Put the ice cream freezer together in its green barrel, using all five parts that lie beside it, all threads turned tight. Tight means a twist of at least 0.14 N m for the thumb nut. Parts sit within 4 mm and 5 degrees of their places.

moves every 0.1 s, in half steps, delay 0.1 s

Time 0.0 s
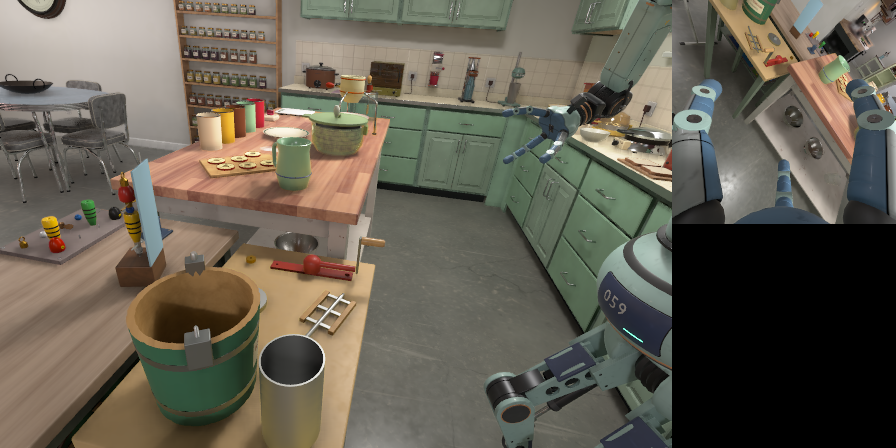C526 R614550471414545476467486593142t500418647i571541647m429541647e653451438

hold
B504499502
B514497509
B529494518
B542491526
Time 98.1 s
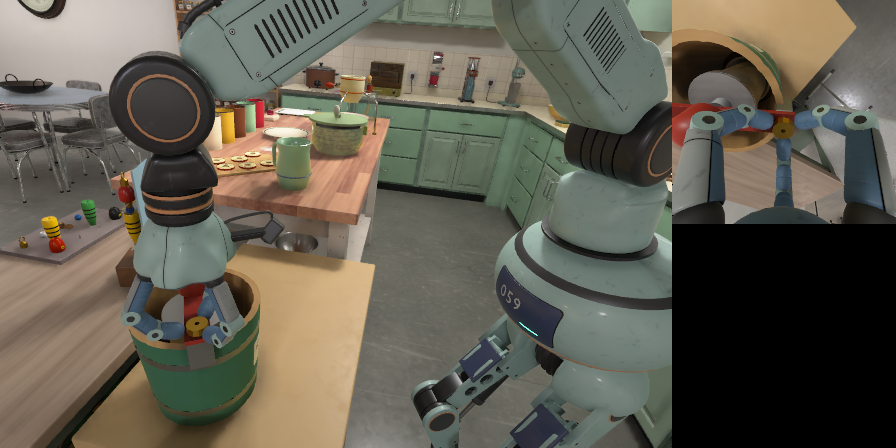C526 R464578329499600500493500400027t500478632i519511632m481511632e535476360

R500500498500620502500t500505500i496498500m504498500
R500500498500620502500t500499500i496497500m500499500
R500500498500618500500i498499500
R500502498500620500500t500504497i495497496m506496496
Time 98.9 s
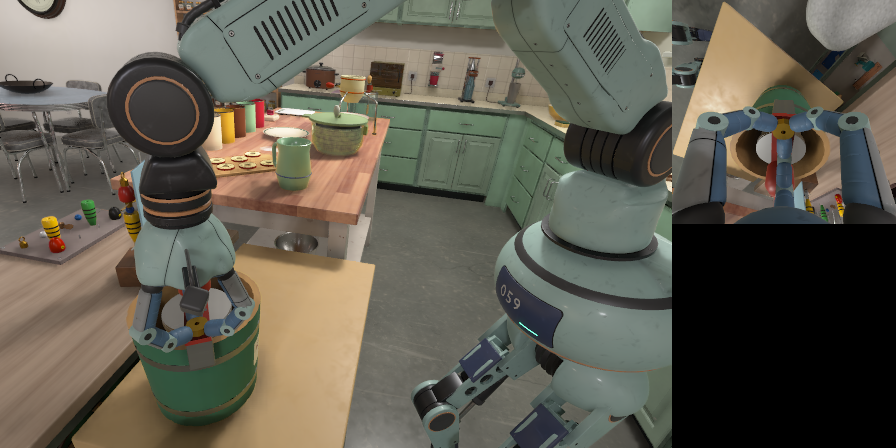C526 R464578329499600500402499519018t500483632i514507632m485509632e535476359

R500498500500622500500m514490490
R500498500500620502500
R500498500500620502500
R500498498500620502500i485496490
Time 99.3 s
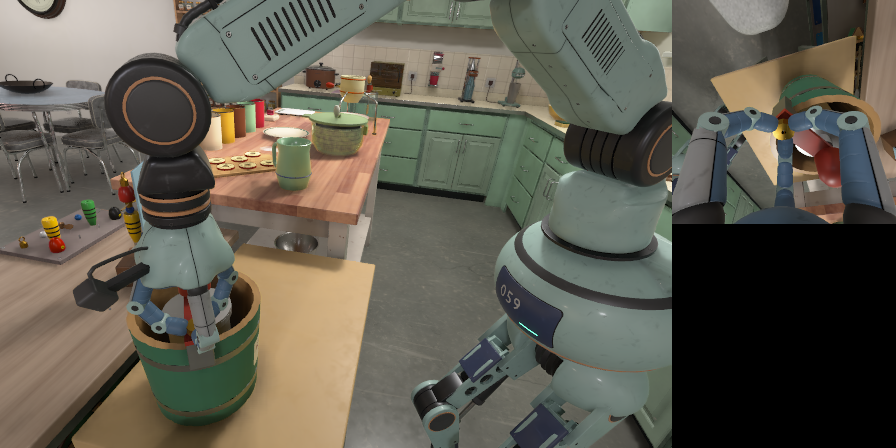C526 R463578329500600500454500589016t500484631i514506631m486510632e535477359

R500498498500620502500
R500498500500620502500m511488490
R500498500500620502500
R500498500500612502500
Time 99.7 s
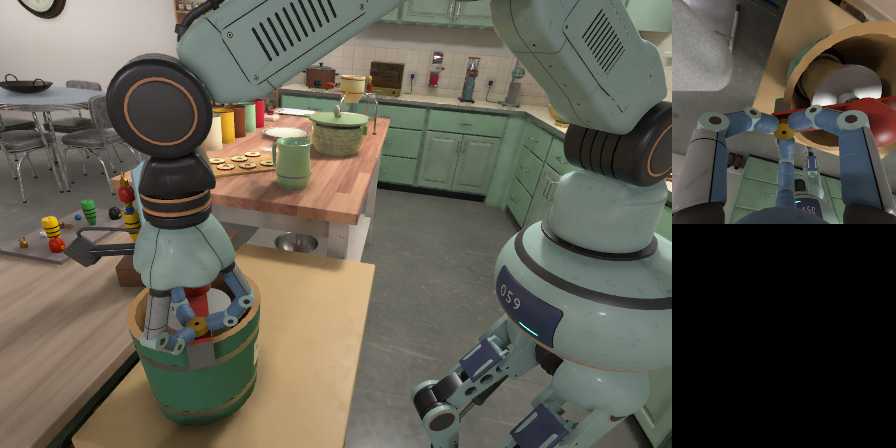C526 R463578329500600500540500592016t500484631i515505631m487511631e535477359

R500498498500572502500i484498491
R500498498500528500500
hold
R500500500500496500500i483499490m510487491
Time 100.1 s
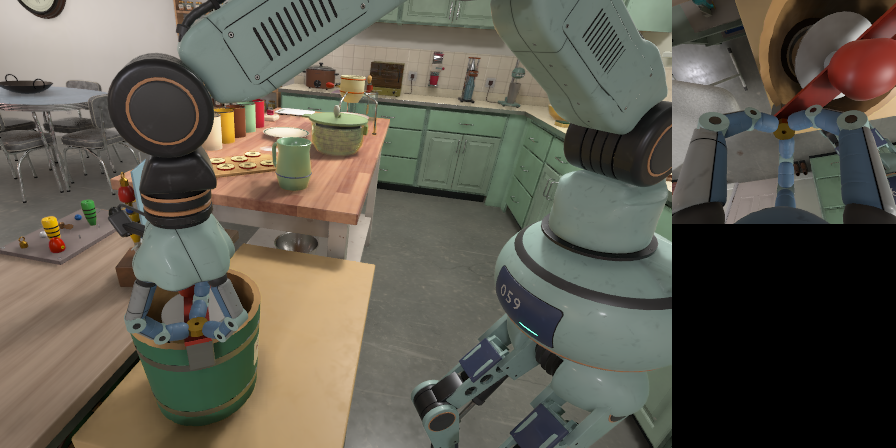C526 R463578329499600500582500557016t500484631i515505632m487511631e535477359

hold
hold
hold
hold
R500500498500490500500t500505497i491498495m507493495
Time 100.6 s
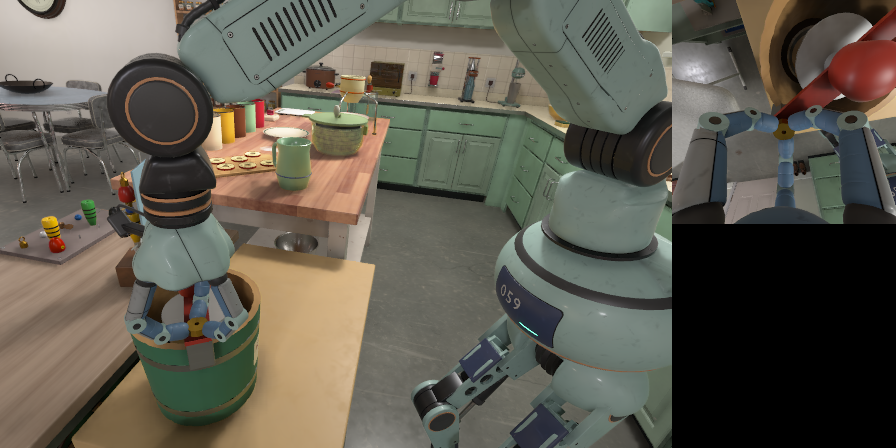C526 R463578329499600500581500559016t500484631i514506632m487511632e535477359

R500500498500472500500t500501500i499500500m501499500
R500500498500440500500t500498500i501501500m499501500
R502500498500412500500t500496500i503502500m497502500
R502500498502398500500t500496499
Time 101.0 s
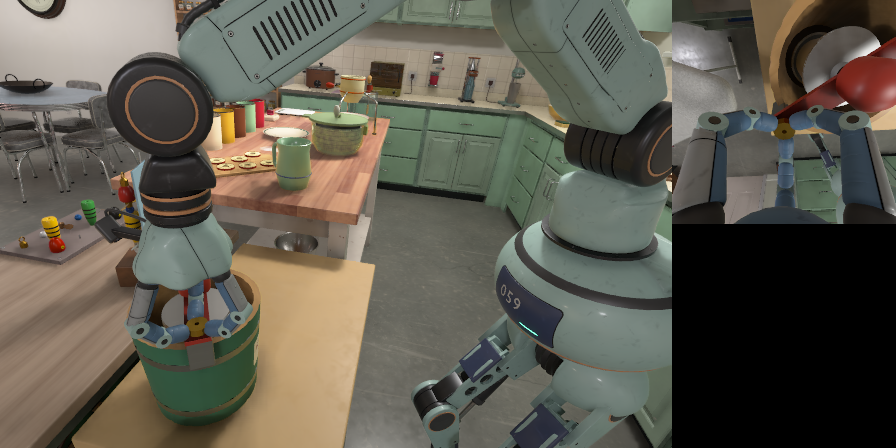C526 R463578329499600500564500577019t500483632i516507632m485511632e535477359

R500500498502392498500
R500500500500392498500t500499500
R500500500500398498500i501499499
R500498500500436500500i501501500m499499500
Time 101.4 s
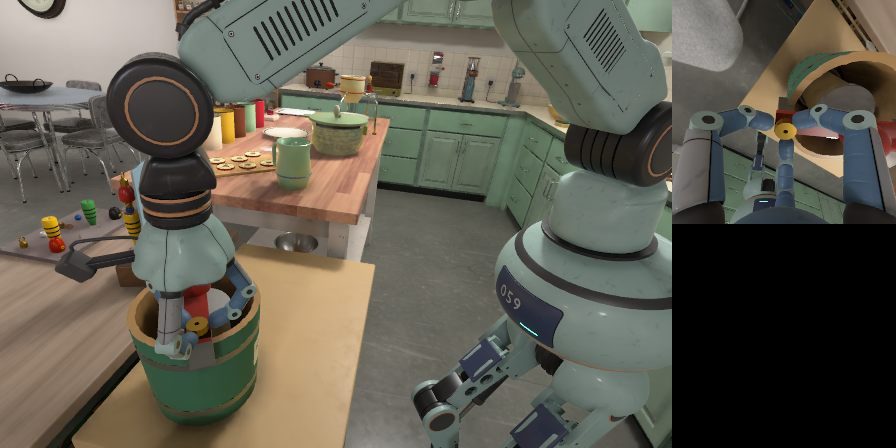C526 R464578329499600500492499600025t500479631i518508632m483513632e535476359

R500500500500478500500t500499500i501502500m498499500
Rt500499501
Ri500502501
hold
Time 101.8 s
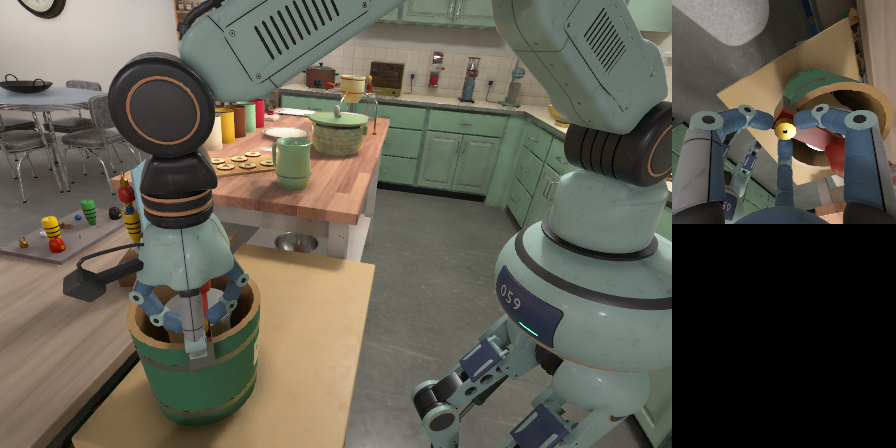C526 R464578329499600500464499593027t500478632i519510632m482512632e535476359

Rm499499500
R500500500500514500500t500505500i496498500m503497500
R500500500500536500500
R498500500500550500500t500505500i495497500m504498500
R498500500500556502500t500504500i495497500m504498500
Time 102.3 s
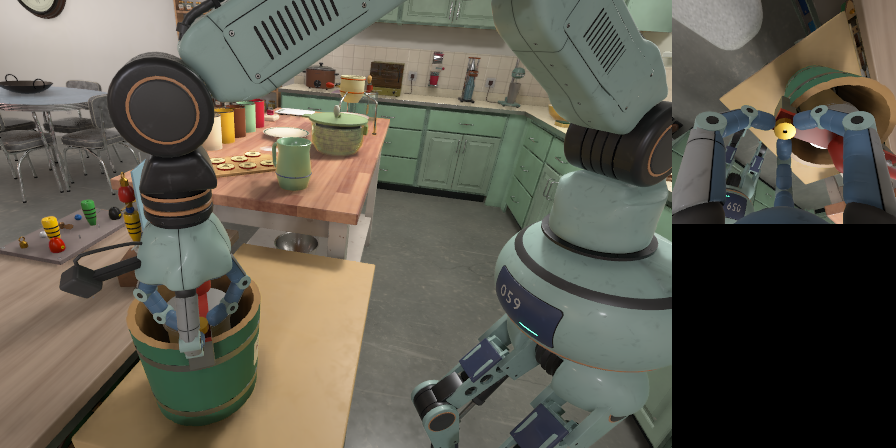C526 R464578329499600500476499597022t500482632i517510633m483510632e535476359

R498500500500556502500t500501499i496498498m503498498
R500500500500556500500t500505495i490496492m509493492
R500500500500554500500t500507494i487495490m512491490
R500500500500556500500i488497492m510491492
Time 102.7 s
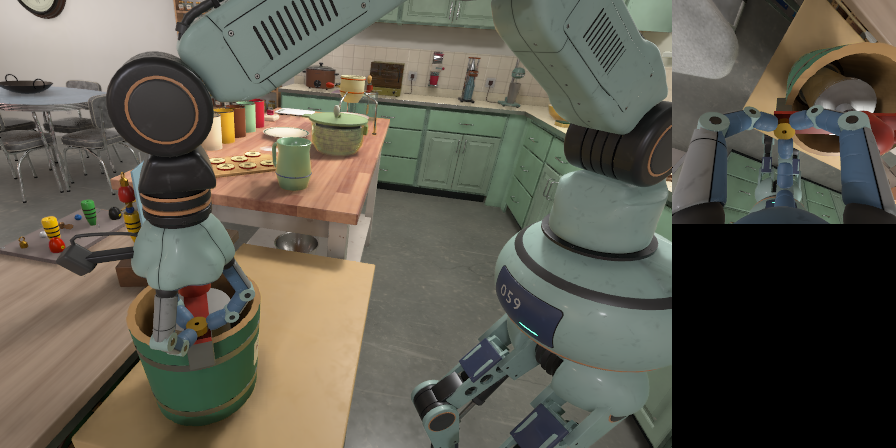C526 R463578329499600501517499599018t500484632i515506632m485511632e535477359

R500498500500544502500t500507496i486498492m511489492
R500498500500522502500t500508495i484498490m511487490
R500498500500506500500t500510494i482498489m512486489
hold
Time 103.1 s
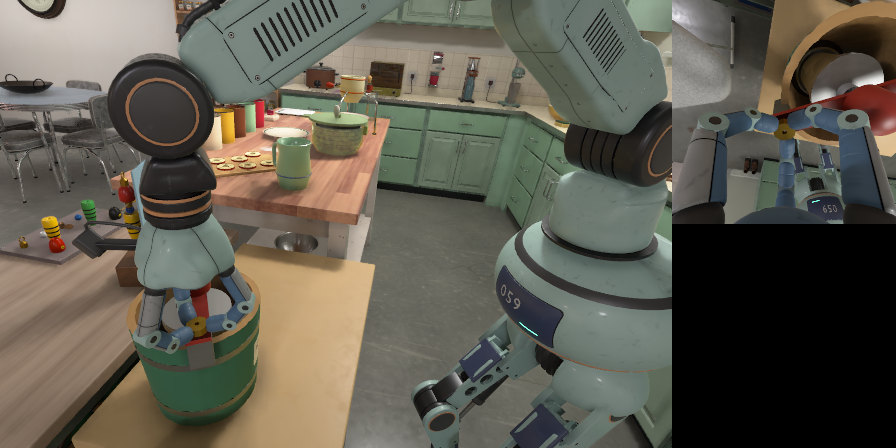C526 R463578329499600501545500589017t500485631i516504631m487512631e535477359

Ri482499489m512485489
Rm512485488
hold
Rt500505497i491498495m507493495
Rt500500501i499500500m501500500
Rt500498500i502501500m498501500
Rt500496500i503502500m496501500
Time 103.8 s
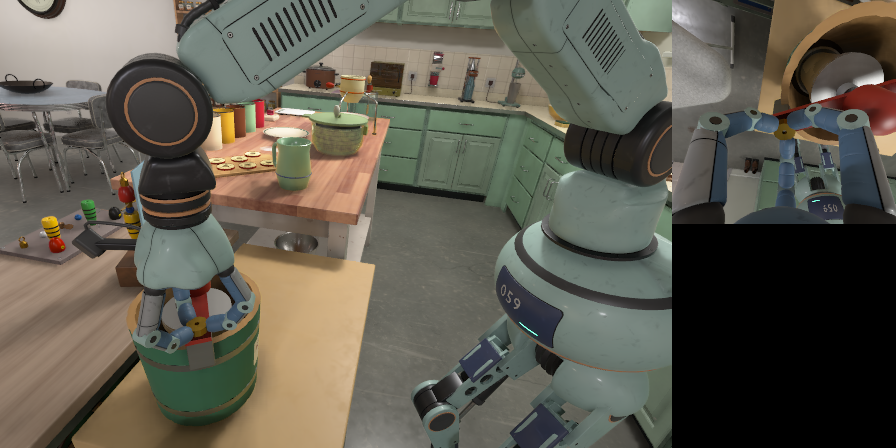C526 R463578329499600501545500589018t500484632i516504632m487512632e535477359

Rt500493500i505505499m494501499
Rt500493500i504507500m492500500
R500500500t500496501m496499501
Ri501503501
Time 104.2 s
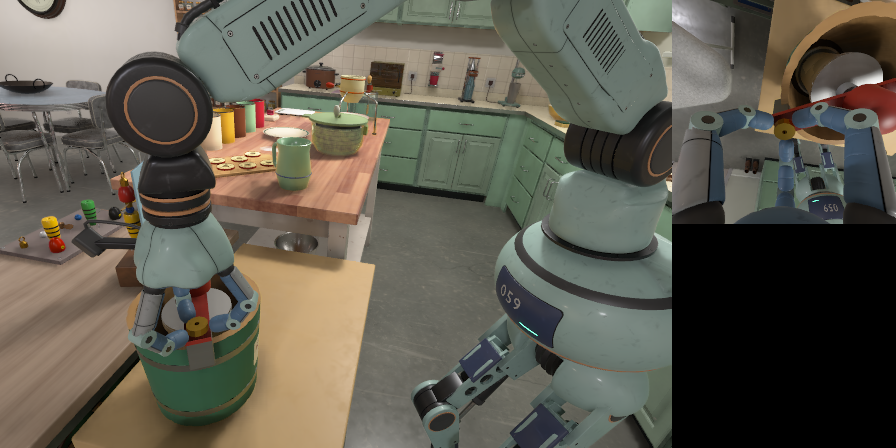C526 R463578329499600501545500589030t500477632i521509632m481514631e535477359

R500490500
R500474500
R502454500498498506500
R504440502495496514500i499501500
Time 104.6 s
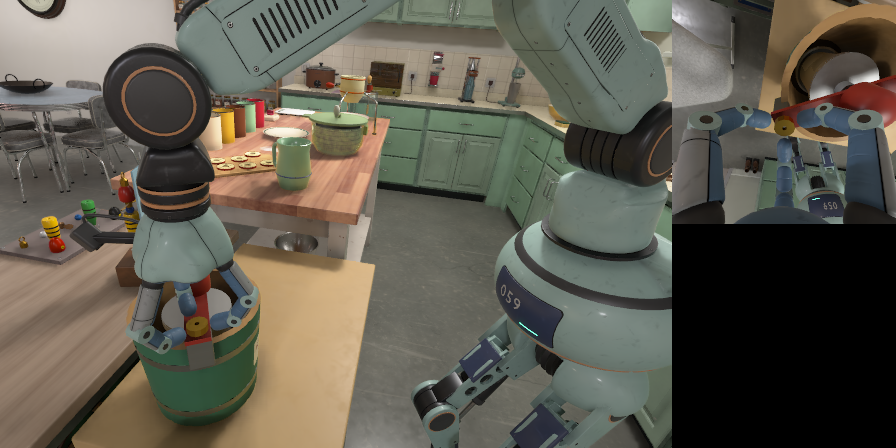C526 R463575329499600501545500589033t500476633i522511632m479513632e536476359

R508430502493492522500
R510432504490488532500
R512434505490486540500
R514434505488484541500
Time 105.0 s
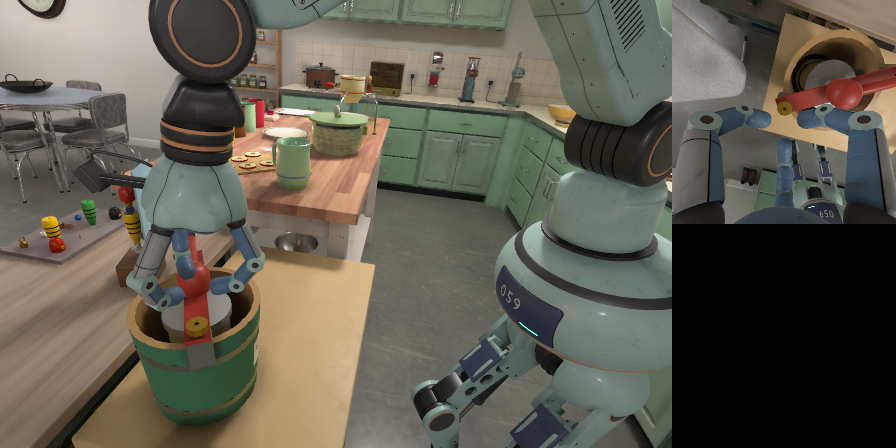C526 R464561329483598495540511591033t500476633i521512632m479513632e546462364

R514436505488484539500
R512442507490486538500
R508452504490490532500
R506468502493492520500
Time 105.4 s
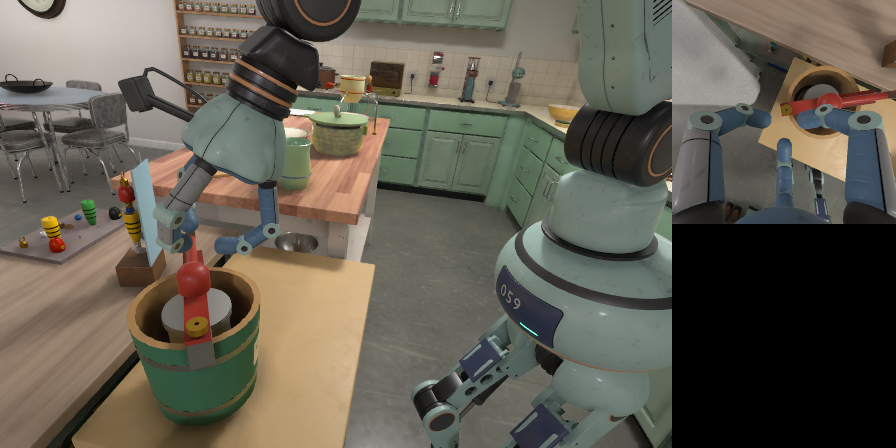C526 R466548330456588483523529593032t500476633i521512632m479513632e562448370

R502482502497496512500
R500492500500498506500
hold
R500500500
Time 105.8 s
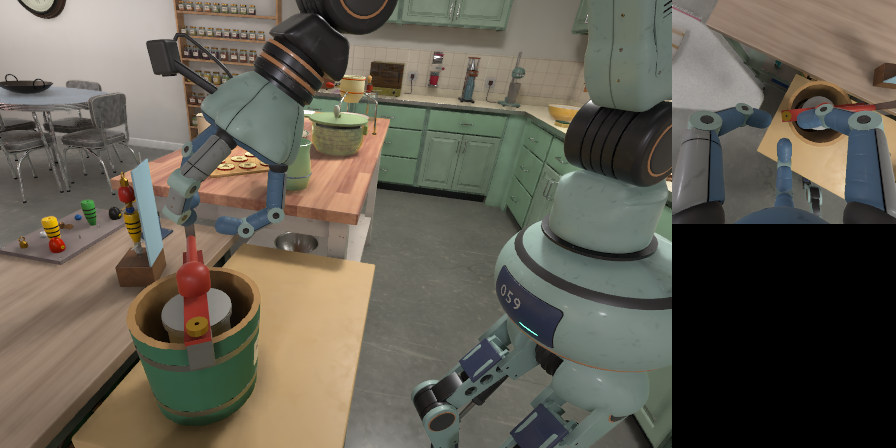C526 R467542331447582479516534593032t500476633i521512632m479513632e567444372

hold
hold
hold
hold
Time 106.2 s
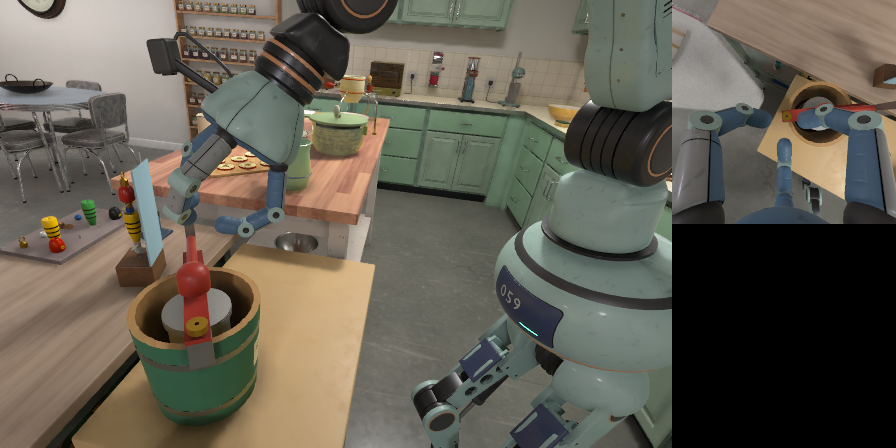C526 R467542331447582479516534593032t500476633i521512632m479513632e567444373

hold
hold
hold
hold
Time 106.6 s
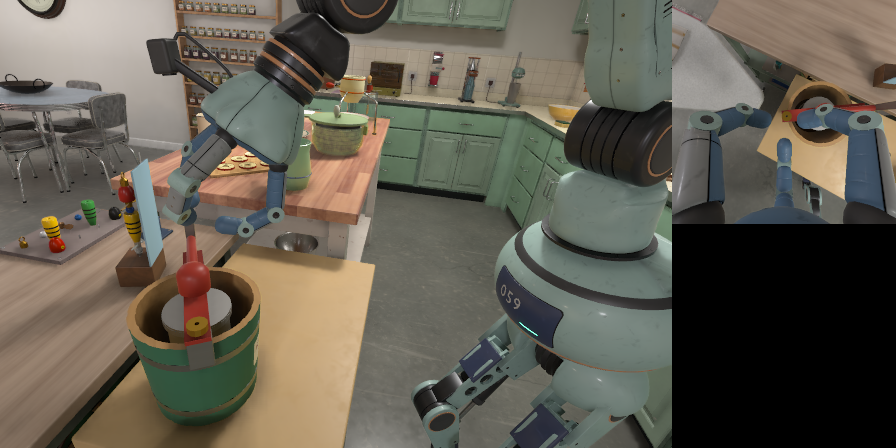C526 R467543331448582479516534593032t500476633i521512632m479513632e567444372

done
